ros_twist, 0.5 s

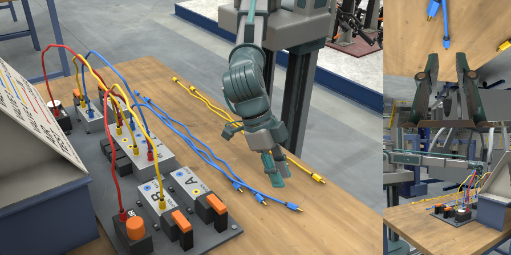R 565 695 80, -19 40 -90, -91 -42 0, 25. Camera 1053 1131 633, -43 -71 -55, -85 53 -3

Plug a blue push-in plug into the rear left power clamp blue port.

twist: {linear: {x: -0.011, y: 0.025, z: -0.043}, angular: {x: 0.47, y: 0.20, z: -0.04}}
gripper: {position: 0.022}
